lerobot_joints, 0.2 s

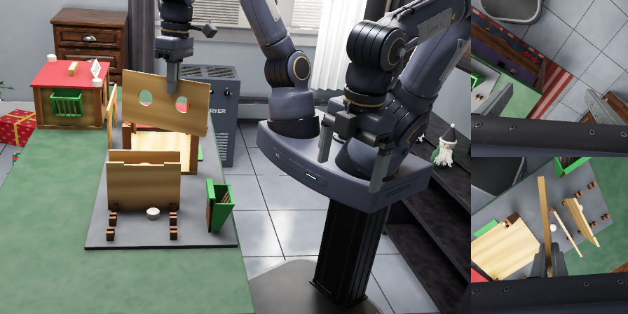R joints -3 25 20 83 -25 75 83, 498 -136 283, 8 9 -99, 83 55 12, 6. L joints 5 9 -4 92 -20 77 -4, 419 343 274, 0 0 -100, 0 100 0, 110. Torso joints 528. Base. Camera 1052 793 660, -57 -69 -45, -80 60 8
{"right_j1.pos": -3.1, "right_j2.pos": 25.2, "right_j3.pos": 19.7, "right_j4.pos": 83.1, "right_j5.pos": -24.7, "right_j6.pos": 75.3, "right_j7.pos": 83.5, "right_grip.pos": 5, "left_j1.pos": 4.8, "left_j2.pos": 9.3, "left_j3.pos": -3.8, "left_j4.pos": 91.8, "left_j5.pos": -19.8, "left_j6.pos": 76.6, "left_j7.pos": -4.3, "left_grip.pos": 100, "t1.pos": 527.6, "forward.pos": 0.0, "left.pos": 0.0, "turn_left.pos": 0.0}

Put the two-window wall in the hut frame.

{"right_j1.pos": -0.9, "right_j2.pos": 23.5, "right_j3.pos": 15.1, "right_j4.pos": 82.1, "right_j5.pos": -23.8, "right_j6.pos": 76.5, "right_j7.pos": 91.6, "right_grip.pos": 0, "left_j1.pos": 4.8, "left_j2.pos": 9.3, "left_j3.pos": -3.8, "left_j4.pos": 91.9, "left_j5.pos": -19.8, "left_j6.pos": 76.6, "left_j7.pos": -4.3, "left_grip.pos": 100, "t1.pos": 527.6, "forward.pos": 0.0, "left.pos": 0.0, "turn_left.pos": 0.0}
